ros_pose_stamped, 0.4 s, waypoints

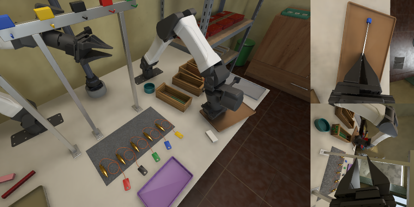R 142 77 1046, 66 68 -31, 10 33 94, 26. L 517 409 798, 17 37 -91, 98 -20 10, 3. Camera 650 -97 1301, -54 41 -74, 62 78 -2
right_pose: {position: {x: 0.1422, y: 0.0774, z: 1.0457}, orientation: {x: 0.244, y: 0.773, z: 0.525, w: 0.260}}
right_gripper: {position: 0.0265}
left_pose: {position: {x: 0.5171, y: 0.4087, z: 0.7978}, orientation: {x: -0.750, y: -0.627, z: -0.189, w: 0.091}}
left_gripper: {position: 0.0028}

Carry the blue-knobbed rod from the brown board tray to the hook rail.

right_pose: {position: {x: 0.1453, y: 0.0813, z: 1.0307}, orientation: {x: 0.255, y: 0.761, z: 0.536, w: 0.261}}
right_gripper: {position: 0.0260}
left_pose: {position: {x: 0.5089, y: 0.4049, z: 0.8058}, orientation: {x: -0.752, y: -0.627, z: -0.182, w: 0.090}}
left_gripper: {position: 0.0000}
